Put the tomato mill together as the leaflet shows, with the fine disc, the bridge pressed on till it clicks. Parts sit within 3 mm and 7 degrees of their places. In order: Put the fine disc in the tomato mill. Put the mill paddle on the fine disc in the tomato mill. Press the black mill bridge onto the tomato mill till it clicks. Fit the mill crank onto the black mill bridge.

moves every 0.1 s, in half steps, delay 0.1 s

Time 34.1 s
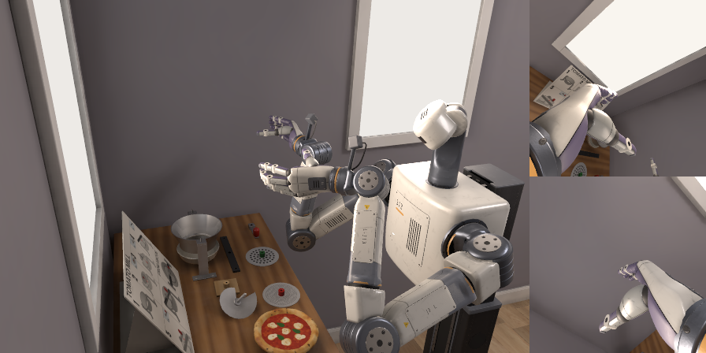C525 R502626607406496533533492594096t515488623i521606624m504606625r487607622l472604602e531712582 L514613506453496588587483546096t515512623i521394624m504394625r487393622l472396602e555678427

hold
R500496500 L500496500
R500486500e500486500 L500486500e500486500
R500472500e502472499 L500472500e500472500
R500458500e500458500 L500458500e500458500
R502446499e493446498 L503448501e496448501
R500442500e490442497 L502442499e496444501
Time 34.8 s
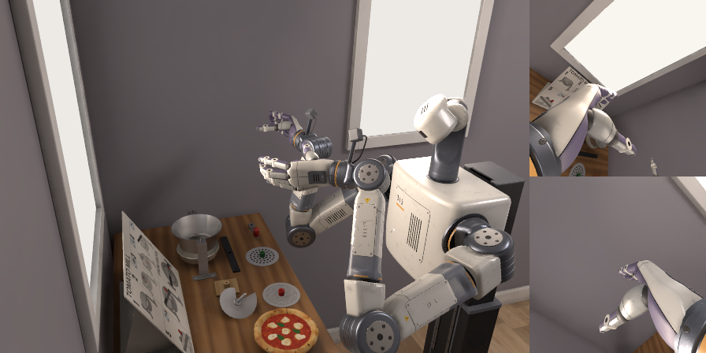C525 R502620607406496533533492594096t515488623i521606624m504606625r487607622l472604602e531706582 L514608506453496588587483546096t515512623i521394624m504394625r487393622l472396602e555673427

R500450500e496448500 L500448500e498448501
R500456500e500456500 L498454501e500454500
R500456500e503456501 L498456501e500456500
R500452500e500454500 L500454500e500454500
R500454500e500454500 L502454499e500456500
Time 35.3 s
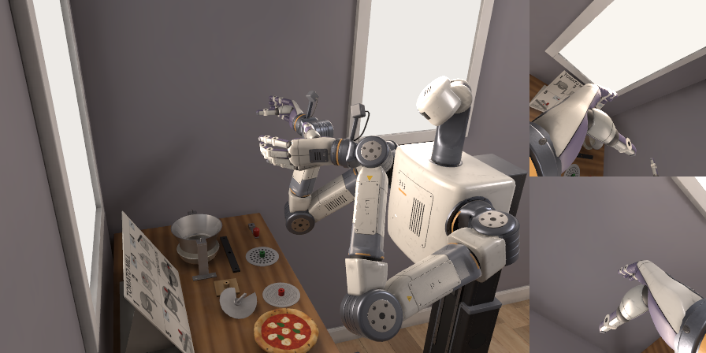C525 R502608607406496533533492594096t515488623i521606624m504606625r487607622l472604602e529694581 L514595506453496588587483546096t515512623i521394624m504394625r487393622l472396602e555660428

R500458500e502458499 L502458499e500458500
R500460500e503460501 L500458500e500458500
R500458500e502458499 L498458501e500458500
R500456500e500456500 L500456500e500456500
R500462500e505462502 L500462500e502462499
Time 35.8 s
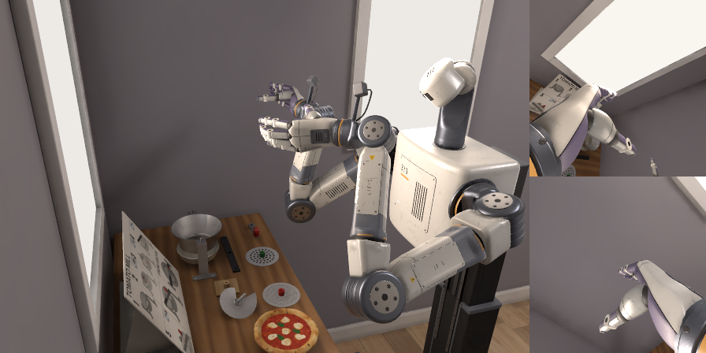C525 R502597607406496533533492594096t515488623i521606624m504606625r487607622l472604602e530683581 L514584506453496588587483546096t515512623i521394624m504394625r487393622l472396602e555649428

R500474500e512474504 L500474500e505472496
hold
R500498500 L500498500
hold
hold
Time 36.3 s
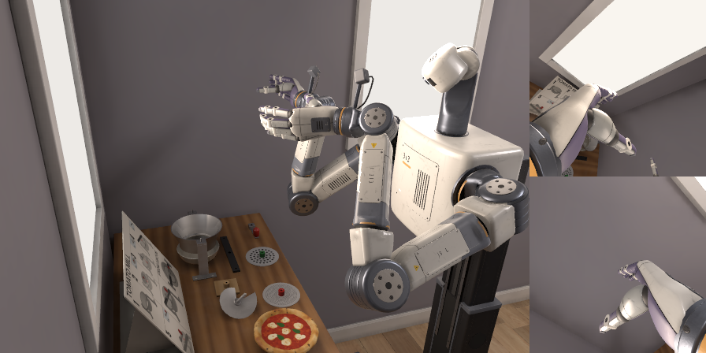C525 R502591607406496533533492594096t515488623i521606624m504606625r487607622l472604602e531677582 L514578506453496588587483546096t515512623i521394624m504394625r487393622l472396602e555644427

hold
hold
hold
Ri501500500r500489501l500498501
Ri502500500m501500500r500458494l502476507
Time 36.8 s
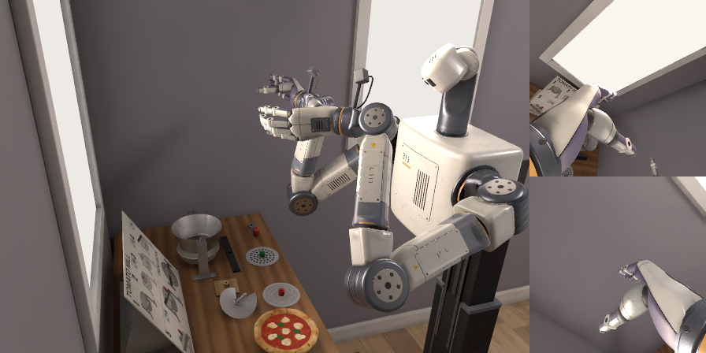C525 R502591607406496533533492594096t515488623i521606624m504606625r487607622l472604602e531677582 L514578506453496588587483546096t515512623i521394624m504394625r487393622l472396602e555644427

Rm502500500r502436467l506446496
Ri502500500m502500500r503448447l507438468
Rr502475456l504461454
Rl502488462
hold
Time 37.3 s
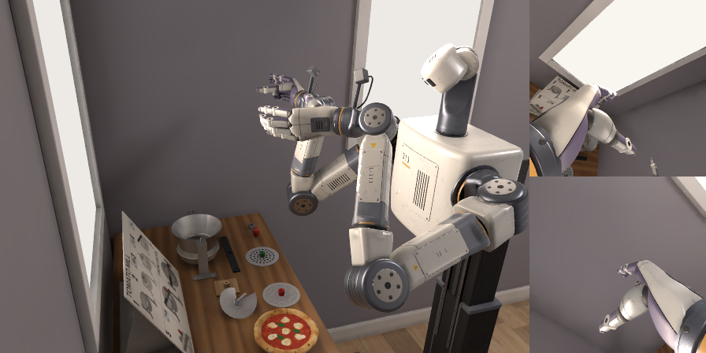C525 R502591607406496533533492594096t515488623i524605624m506606625r490539575l478538577e531677582 L514578506453496588587483546096t515512623i521394624m504394625r487393622l472396602e555644427

Rr500501495l501501494
hold
R503496503501504502500l500500499
R507494508503508503500
R511490513506512504500e505504509
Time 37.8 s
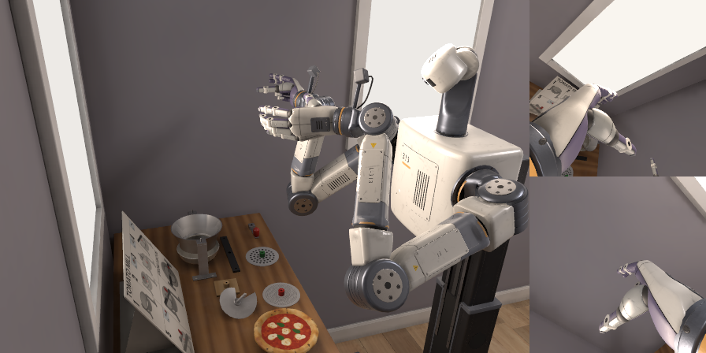C525 R502591607406496534534492594096t515488623i524605624m506606625r490540567l479539559e531677582 L514578506453496588587483546096t515512623i521394624m504394625r487393622l472396602e555644427

R514486516511518507500e508508510
R520480518514524510500e509508514
R524474519519528510500e511510517
R530468517521532511500e512508521
R535464513528538513500e516510526
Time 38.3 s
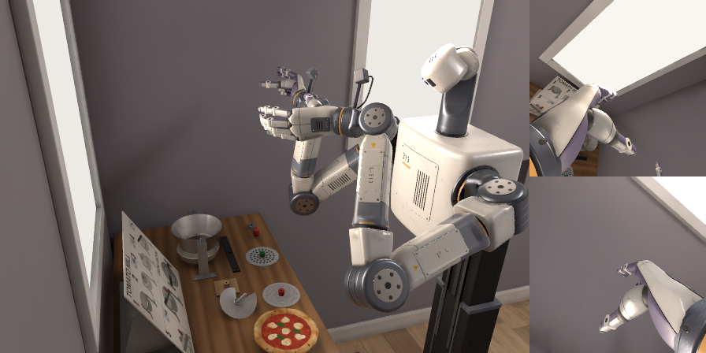C525 R507586611413486548550485586096t515488623i524605624m506606625r490540566l479539560e533679585 L514578506453496588587483546096t515512623i521394624m504394625r487393622l472396602e555644427

R539460503535542513500e517512530
R540456492541542513500e520512531
R539452477547544512500e521512535
R535450462555546510500e523512539
R527454441560548506500e525510540
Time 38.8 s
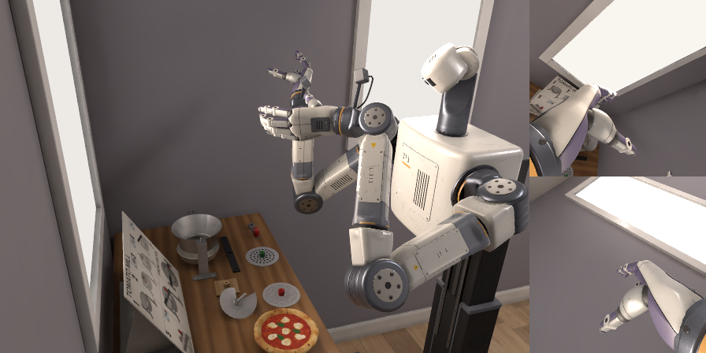C525 R517575612437460566577470556096t515488623i524605624m506606625r490540566l479539560e537681592 L514578506453496588587483546096t515512623i521394624m504394625r487393622l472396602e555644427

R516458422566546501500e528510541
R499466400573546496500e529508543
R481480385578548491500e530506547
R458500375579548484500e531504548
R433522371581548477500e533502550
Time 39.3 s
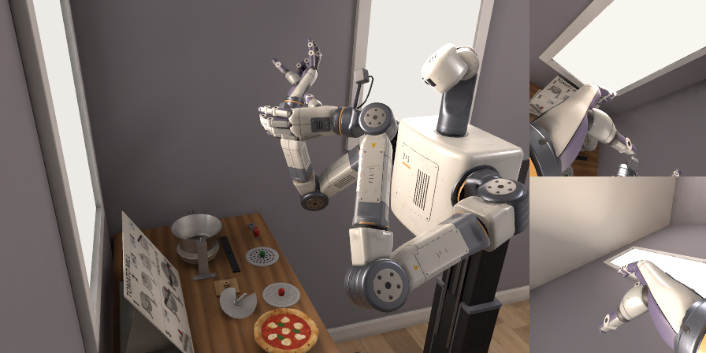C525 R521564590462424552589454497096t515488623i524605624m506606625r490540566l479539560e543683602 L514578506453496588587483546096t515512623i521394624m504394625r487393622l472396602e555644427

R411546373583550471500e533500550
R391570383583552465500e533496550
R376598394580552458500e536494553
R378622406577546448500e540492556
R399638418565526438500e542494551
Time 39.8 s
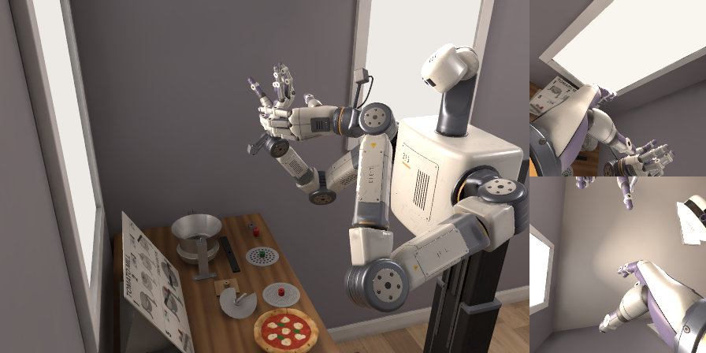C525 R498577558453412511560460431096t515488623i524605624m506606625r490540566l479539560e551684613 L514578506453496588587483546096t515512623i521394624m504394625r487393622l472396602e555644427

R421646429543500420500e538500535
R436654436519480401500
R450664444503472392500
R468674448493474389500e529514504
R488672455490480393500e528516500
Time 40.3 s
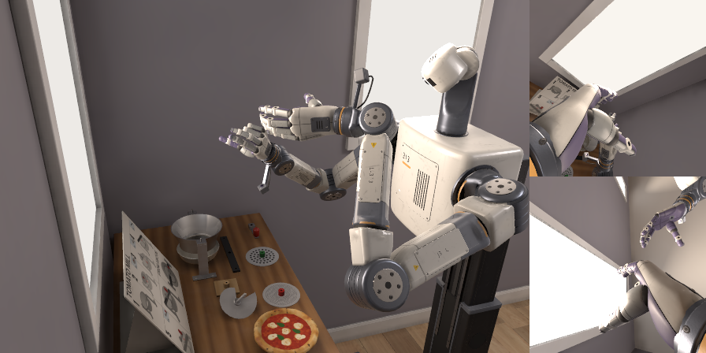C525 R476616540408464484532455417096t515488623i524605624m506606625r490540566l479539560e560685620 L514578506453496588587483546096t515512623i521394624m504394625r487393622l472396602e555644427

R506666464490488397500e527514499
R523658470492492403500e526510501
R536648476492498409500e524510502
R547636483492502415500e522510501
R551622488495504423500e522508501
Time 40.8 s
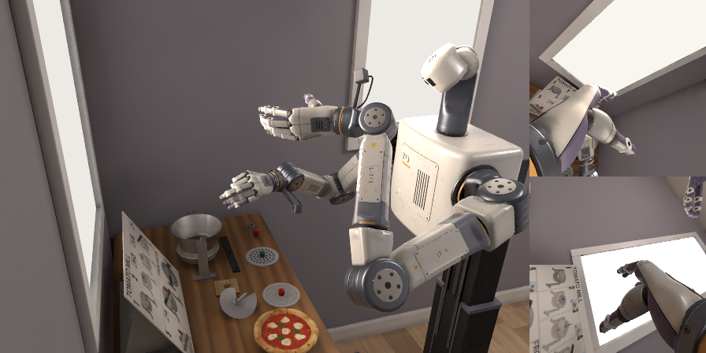C525 R478660530414544474491437423096t515488623i524605624m506606625r490540566l479539560e567688620 L514578506453496588587483546096t515512623i521394624m504394625r487393622l472396602e555644427

R555610493495506429500e519508499
R554594497498508437500e517506500
R553578500500510447500e515506501
R549564501501510455500e513504500
R543554501501508461500e511504500
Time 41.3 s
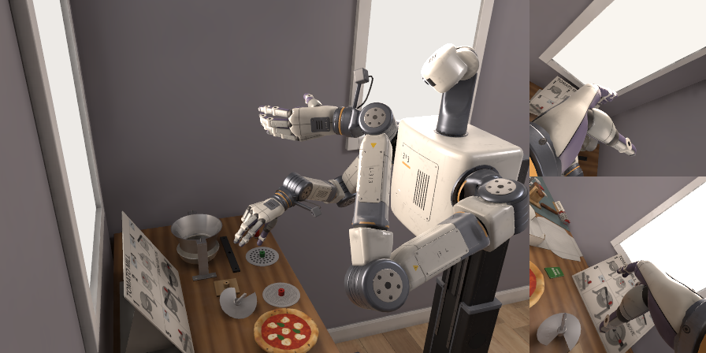C525 R493688529450583476453451427096t515488623i524605624m506606625r490540566l479539560e572690620 L514578506453496588587483546096t515512623i521394624m504394625r487393622l472396602e555643427

R535540502502506470500e506502500
R526528501502504478500e504502500
R515518501501504487500e502502499
R507508502
hold
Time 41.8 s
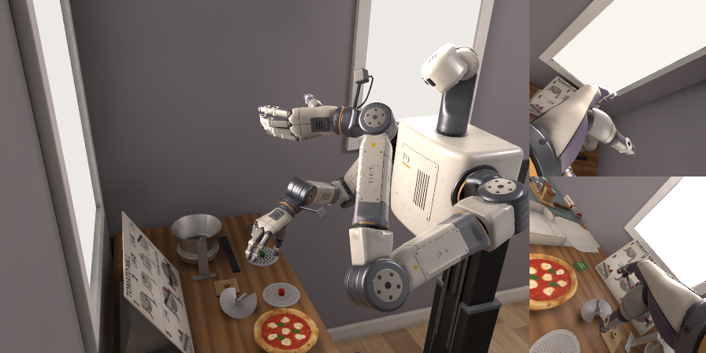C525 R502698529471593479438465430096t515488623i524605624m506606625r490540566l479539560e574691619 L514578506453496588587483546096t515512623i521394624m504394625r487393622l472396602e555644427

hold
hold
R496500500501502502500t500508501i500489501m500492500
R492502501503504501500t500512501i500485501m500488500
R489504504503508501500t500514501i500487500m500488500
R488506509504510500500t500512500i500489500m500488500
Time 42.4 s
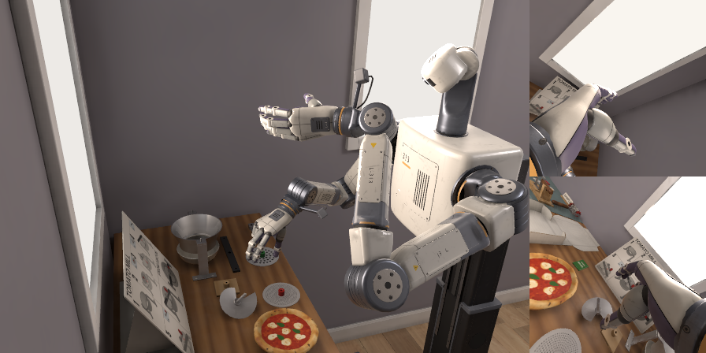C525 R501698530470593480437465430088t515495624i524595626m506599625r490540566l479539560e574692619 L514578506453496588587483546096t515512623i521394624m504394625r487393622l472396602e555644427

R490510514504512500500t500513500i500488500m500488500
R492516518506514498500t500513500i500487500m500488500
R497522520506514493500t500512500i500488500m500488500
R501526521507514491500t500511500i500495500m500488500
R505528519507512491500t500509500i500495500m500493500
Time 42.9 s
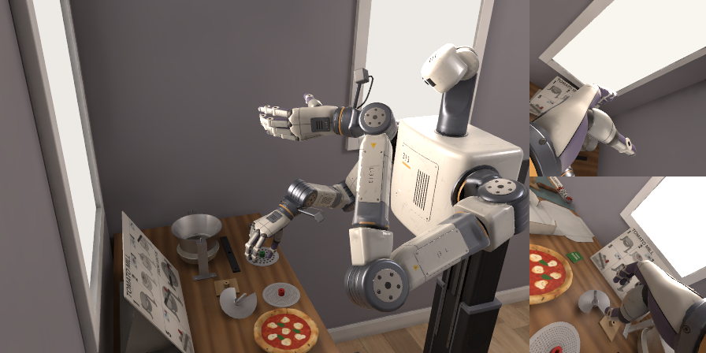C525 R499701533470595487430469436050t515514624i524577625m506581625r490540566l479539560e576694617 L514578506453496588587483546096t515512623i521394624m504394625r487393622l472396602e555644427

R508528521507510489500t500502500i500496500m500495500
R512530521506510487500t500503500m500497500
R516532520506510487500t501507499i499496499m500495499r500500499l500500499
R520534518506508487500t500502500i500499500m500498500l501500500
R523532515503508486500i500501500
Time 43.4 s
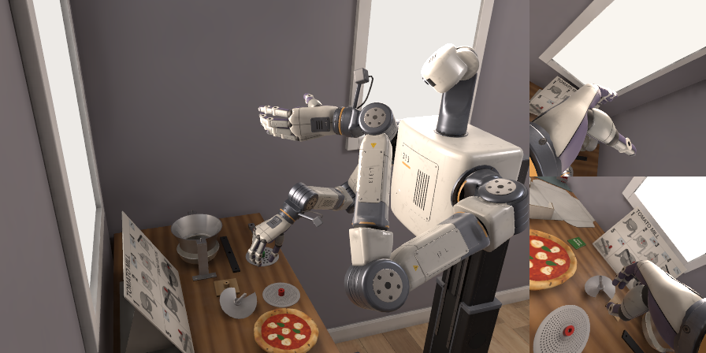C525 R502709539479598495421480442033t515523624i524570625m506571625r490540566l479539559e579694617 L514578506453496588587483546096t515512623i521394624m504394625r487393622l472396602e555644427

R524532514503506484500l500500501
R526532514503506484500i500501500m500501500
R526530512503504486500
R527528509503504486500
R526524507501504487500
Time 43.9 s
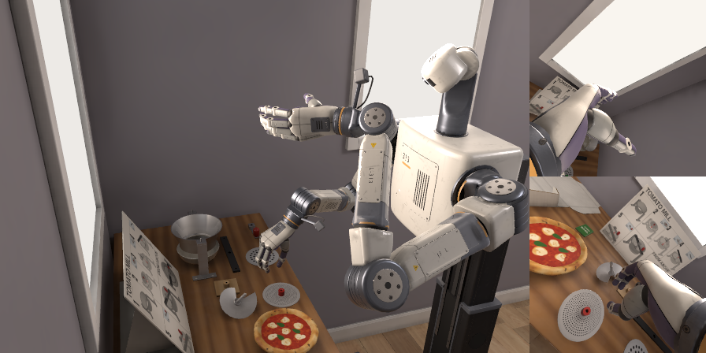C525 R508717543491600498416491446033t515523624i524571625m506571625r490540566l478539560e583695618 L514578506453496588587483546096t515512623i521394624m504394625r487393622l472396602e555644427

R521520505502502489500
R517516505501502491500
R511512502
R507506502
hold
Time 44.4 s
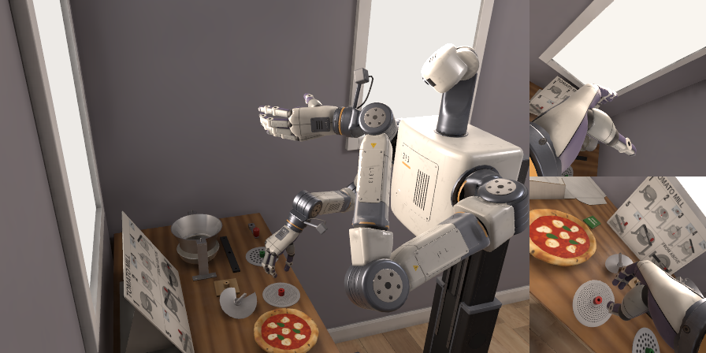C525 R513722544499600500415499447033t515523624i524571625m506571625r490540566l478539560e586695618 L514578506453496588587483546096t515512623i521394624m504394625r487393622l472396602e555644427

R502500499
R500500500501500497500
hold
R500500500500500500500
R502514499
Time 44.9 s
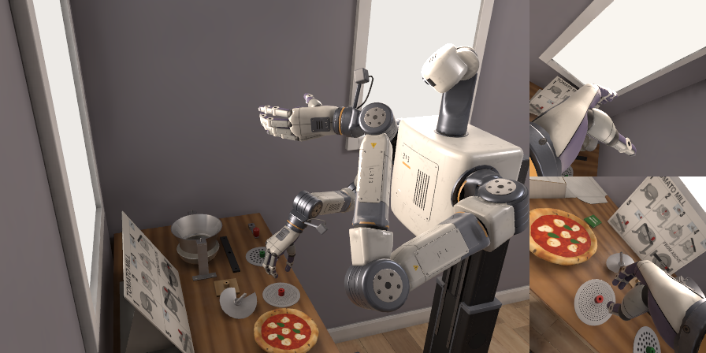C525 R514722544501600500415501448033t515523624i524571625m506571625r490540566l478539560e586695618 L514578506453496588587483546096t515512623i521394624m504394625r487393622l472396602e555644427

R504536499
R504556499
R504566499
R502566499t500503500i500499500m500499500
R503560501t500508498i500497499m500496499r500500499l501500499
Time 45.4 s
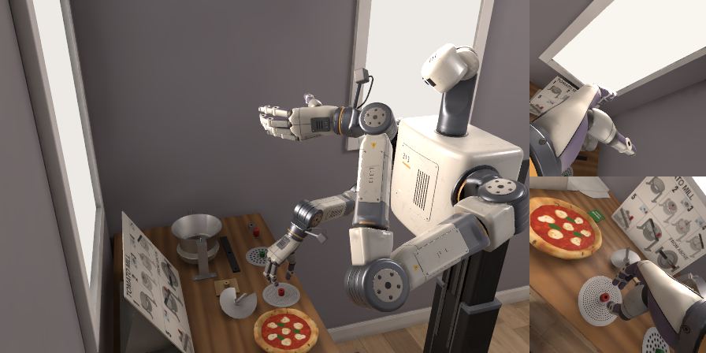C525 R514731544500600500415500447033t515523624i524571625m506571625r490540566l478539560e590696617 L514578506453496588587483546096t515512623i521394624m504394625r487393622l472396602e555644427

R501544502t500505500i500496500m500495500r500500501l501500500
R500522500t500504500i500496500m500495500
Rm500496501r500500501
Rt500503500i500496500m500495500
Rt500503500i500496500m500495500
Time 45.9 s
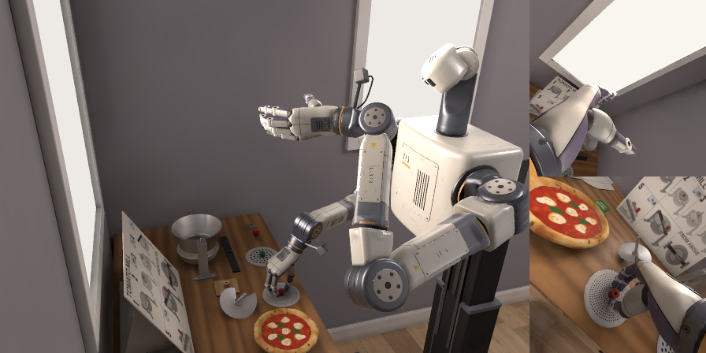C525 R515740544500600500415500447022t515529624i524567625m506565625r490540566l479539560e592696617 L514578506453496588587483546096t515512623i521394624m504394625r487393622l472396602e555644427

Rt500503500i500496500m500495500
Rt500503500i500496500m500495500
Rt500499500i500496500m501500500
R500502500i500496500m500500499
Rt500503499i500499500m500497499
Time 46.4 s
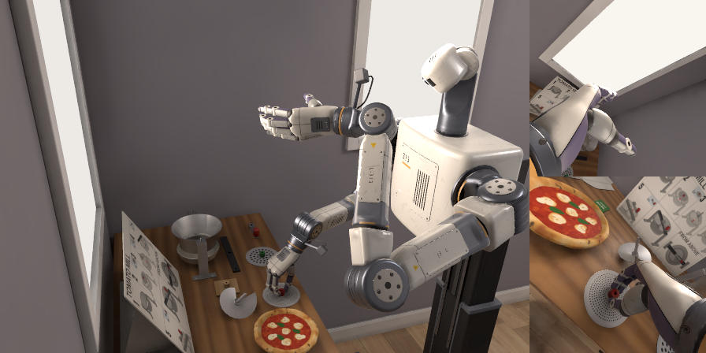C525 R515740544500600500415500447015t515531625i524561625m506560626r490540566l479539560e592696617 L514578506453496588587483546096t515512623i521394624m504394625r487393622l472396602e555644427

Rt501511497i499498499m500494498r500501498l500500498
Rt501510498r500500497l500500497
Rt501510498r500500497
Rt500511497i500496499m499495498r500500497l501500497
Rt501512496i499495498m499494497r500500497
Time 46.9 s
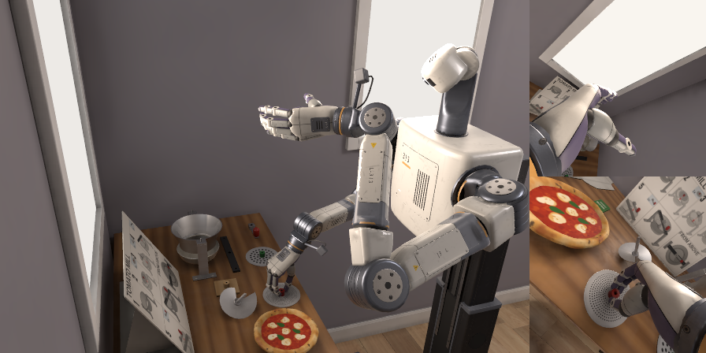C525 R515741544500600500415500447013t516532624i523561625m507559625r490540564l479539557e592696617 L514578506453496588587483546096t515512623i521394624m504394625r487393622l472396602e555644427

R500500500m499493497r500500497l501501498
Rt501512496i499494498r500500497l500500498
Rl500500498
Rt500513496r500501497l500500498
R498488501m500493497l500501498
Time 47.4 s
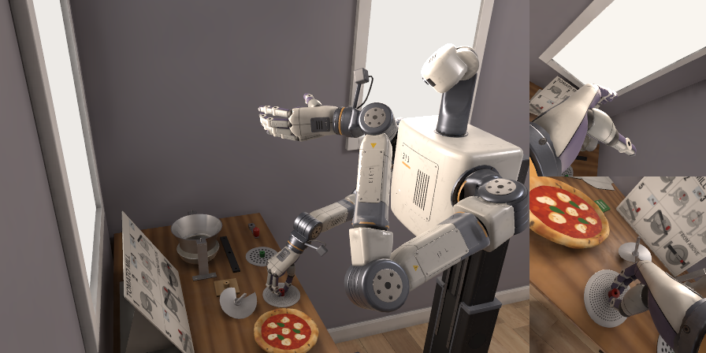C525 R515741544500600500415500447012t516533624i524561625m506559625r490540560l479540554e592696617 L514578506453496588587483546096t515512623i521394624m504394625r487393622l472396602e555644427

R496466501
R483440511t501514496i499493498r500501498l500501499
R465422526m500492497l500501499
R444416540t501516495r499501499
R434424548i498492497m499491496r499502499l500501499
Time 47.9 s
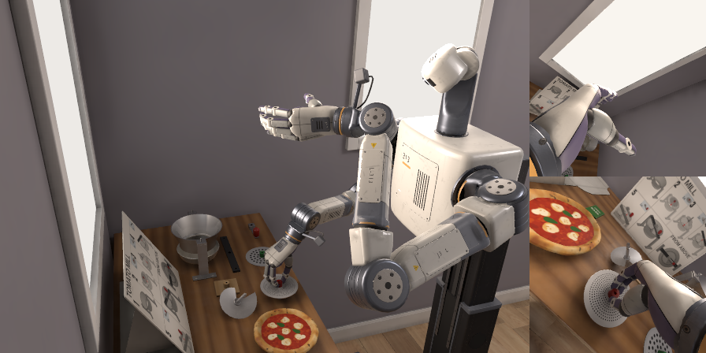C525 R511731546500600500415500448012t516533624i524561625m506559625r490541557l478541552e588694619 L514578506453496588587483546096t515512623i521394624m504394625r487393622l472396602e555644427

R426430553
R423436556
R419440558
R418446560
R416450561
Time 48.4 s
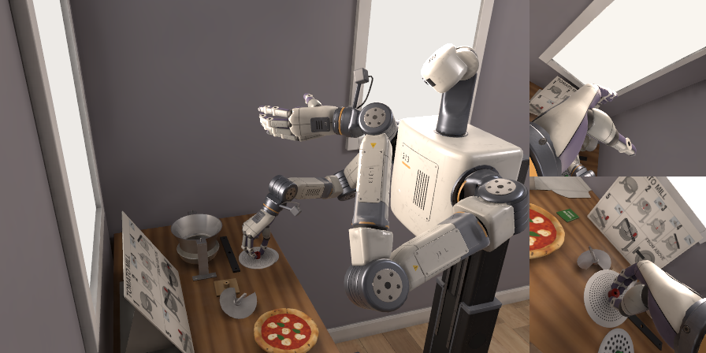C525 R493714559500600500415500447011t516533624i523561625m505558625r490543556l478542551e573686626 L514578506453496588587483546096t515512623i521394624m504394625r487393622l472396602e555644427

R416454561
R414458562e449472500
R412464562
R411472565
R411480565
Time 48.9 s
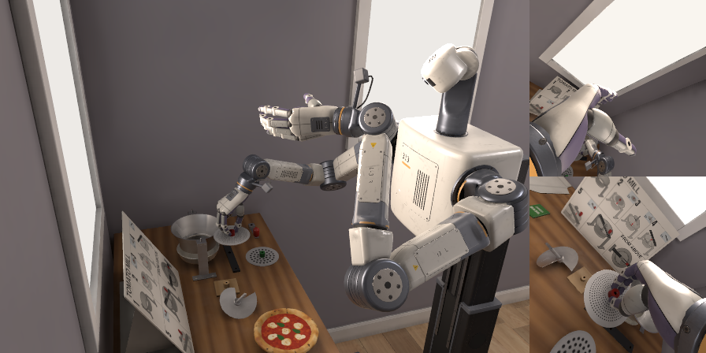C525 R472703574500600500415500447011t516533624i523561625m505558625r490543556l478542551e559678627 L514578506453496588587483546096t515512623i521394624m504394625r487393622l472396602e555644427

R411492565
R411508565t499516495
R419532558
R434560548
R456574531
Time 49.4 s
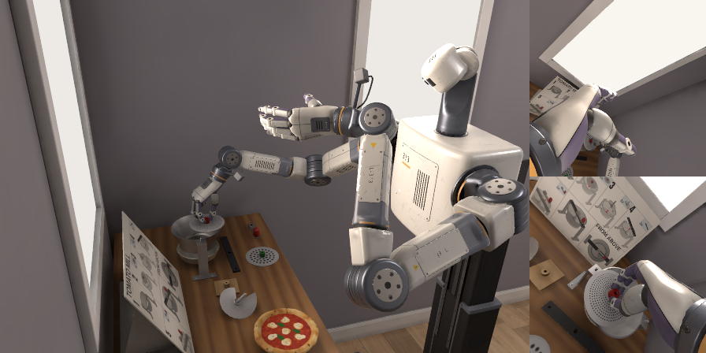C525 R449703590500600500415500447011t515533624i523560625m505558625r490543556l478542551e546672622 L514578506453496588587483546096t515512623i521394624m504394625r487393622l472396602e555644427

R478572516
R493552505
hold
R502506499
hold
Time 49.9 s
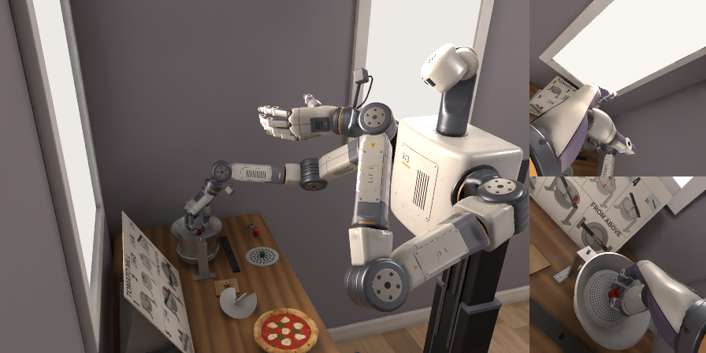C525 R443717595500600500415500447011t515533624i523560625m505558625r490543556l478542551e543674617 L514578506453496588587483546096t515512623i521394624m504394625r487393622l472396602e555644427

hold
R496516501
R494534502498500501500
R494542502
R496538501498500501500
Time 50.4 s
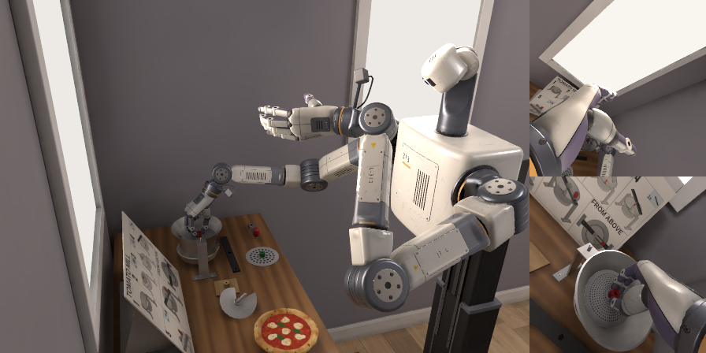C525 R443720595500600500415500447011t515533624i523560625m505558625r490543556l478542551e543674616 L514578506453496588587483546096t515512623i521394624m504394625r487393622l472396602e555644427

R501524502
hold
hold
hold
R503504501500500500500t501507498i500496499m500495498
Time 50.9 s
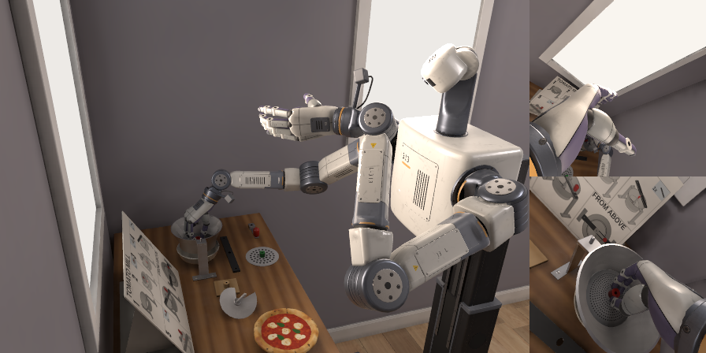C525 R442725595499600499415499447011t514534624i523561625m505559625r490543556l478542551e543675615 L514578506453496588587483546096t515512623i521394624m504394625r487393622l472396602e555644427

R503506501t500499500i500499500m500499500
R503504501t500498500i500502500m500502500
R503500501t499496500i500504500m500504500
R503486501t500490500i500510500m500512500r500499502l500499501
R504464499501502502500t500498500i500503500m500504500
R508434488505504507500t501498500i500501500m501504500r500498506l501498505
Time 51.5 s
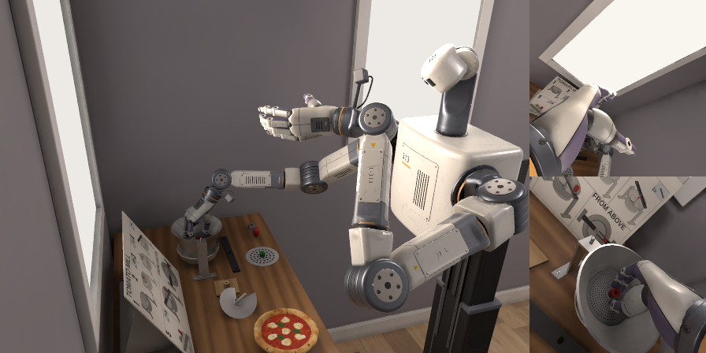C525 R442723595499600499415499448026t514527624i523568625m505567625r490542557l478541551e543675615 L514578506453496588587483546096t515512623i521394624m504394625r487393622l472396602e555644427

R517416477509506512500m501499500r500500504l500499504
R532418454509508514500r500499503l501499503
R543432433510508516500r500500502l501498503
R554456416510508516500r500500502l501499503
R559472410510508516500r500500502
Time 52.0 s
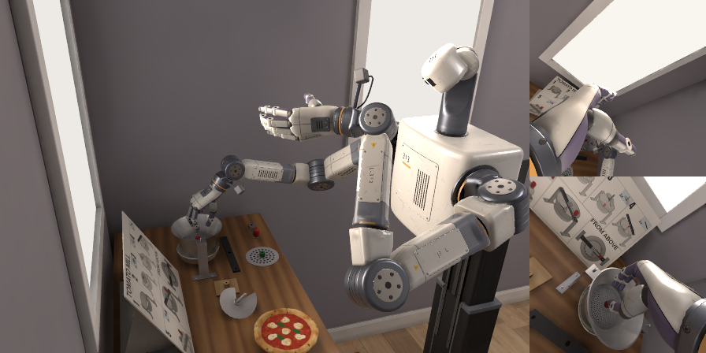C525 R449705585488599507412493452025t515527624i523567625m506567625r490541562l479539557e549676621 L514578506453496588587483546096t515512623i521394624m504394625r487393622l472396602e555644427

R561486405510508516500r500500502e530540478
R561496405510508516500r500500502l500500502e525546465
R561506405509508514500e525546457
R561512405511508513500r500499501
R561516405512508515500r500499501
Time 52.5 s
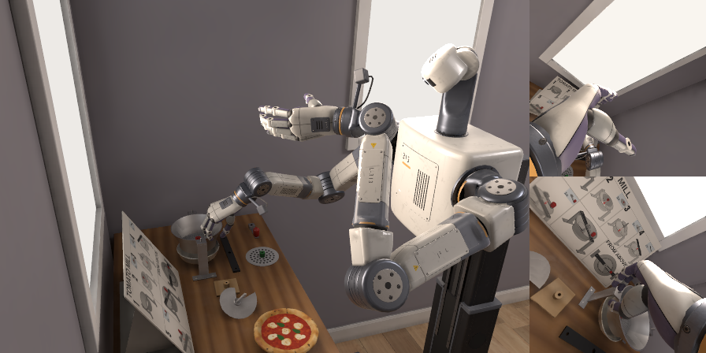C525 R464703562476596516411485458025t515527624i523567625m506567625r490541565l478539560e557686616 L514578506453496588587483546096t515512623i521394624m504394625r487393622l472396602e555644427

R561520405512508515500
R560524408512508515500
R560526408514508514500
R560530408514508514500
R558536408514508514500
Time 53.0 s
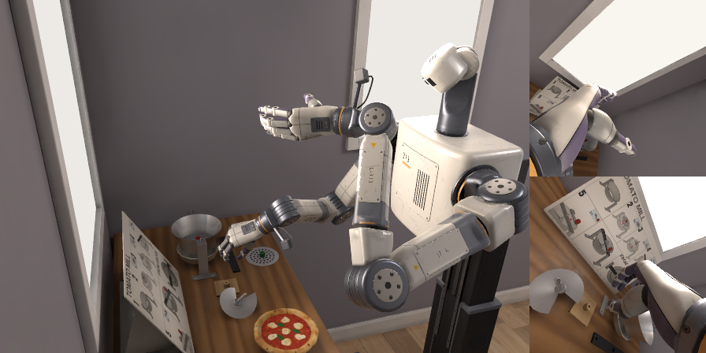C525 R479708540466590528410477462025t515527624i523567625m506567625r490540566l478539560e563697600 L514578506453496588587483546096t515512623i521394624m504394625r487393622l472396602e555644427

R557540411514508514500
R552540417513506512500e525522433
R543540433510506511500e517514449
R530534455509504507500e503506469
R515522477506502504500e497500486
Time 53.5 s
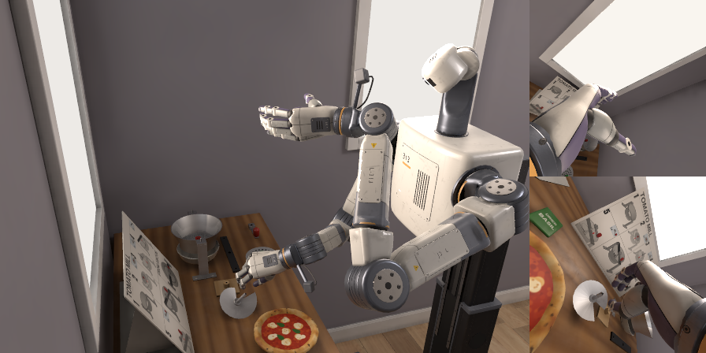C525 R491718520458582539411471465025t515527624i523567625m506567625r490540566l478539560e570703583 L514578505453496588587483546096t515512623i521394624m504394625r487393622l472396602e555644427

hold
hold
hold
R500500500
R495508504
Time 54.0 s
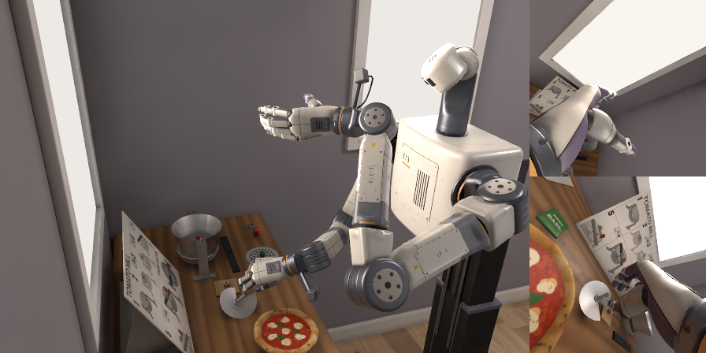C525 R493719518457581541411471465025t515527624i523567625m506567625r490540566l478539560e570703581 L514578506453496588587483546096t515512623i521394624m504394625r487393622l472396602e555644427

R484524510
R477538519
R474544522
R477542523t500501500m500499500
R482538520t501505499i500498500m500497499r500500499l501501499
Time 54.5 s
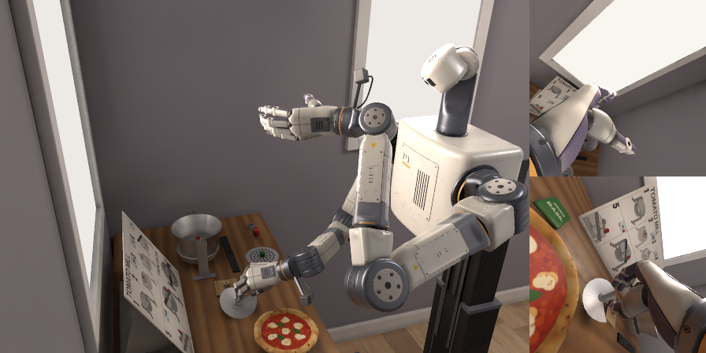C525 R488727522458581541411471465025t515527624i523567625m506567625r490540566l478539560e570703584 L514578506453496588587483546096t515512623i521394624m504394625r487393622l472396602e555644427

R488528513t500504500i500496500m500495500r500500501l501500500
R494514507i500496500m500495500
R496504501t500502500i500496500m500496500r500500501
Rt500503500i500496500m500495500
R500500500i500496500m500495500
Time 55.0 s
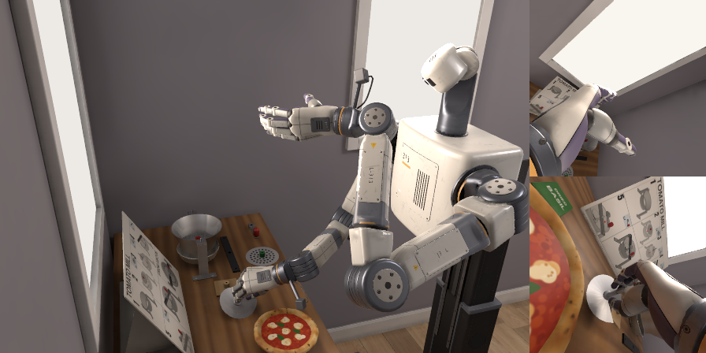C525 R486732524458581541411471465015t515532624i523562625m506561625r490540566l479539560e570703586 L514578506453496588587483546096t515512623i521394624m504394625r487393622l472396602e555644427

Rt500503500i500495500m500495500
Rt500503500i500495500m500495500
Rt500503500i500495500m500497500
Rt500503501i500495500m500501500
Rt500498500i500495500
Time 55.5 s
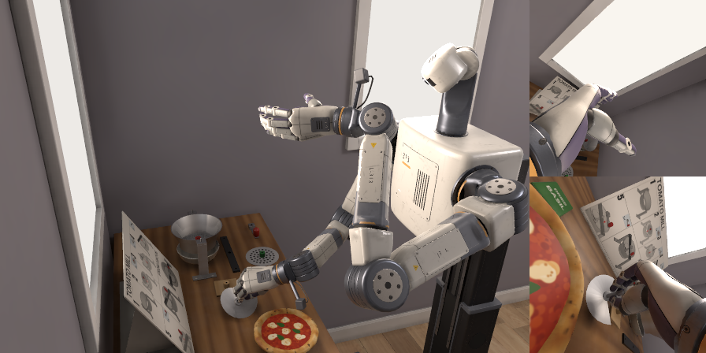C525 R486731524457581541411471465005t515535624i524555625m506555626r490540566l479539560e570703586 L514578506453496588587483546096t515512623i521394624m504394625r487393622l472396602e555644427

Rt500502499i500499499m500497499
Rt500506497i499498498m500494498r500500497l500500498
Rt500505499i499500499m500496499l500500497
Rt500505499m500497499r500500497
Rt500506499i500498500m500497499r500500497l501500497
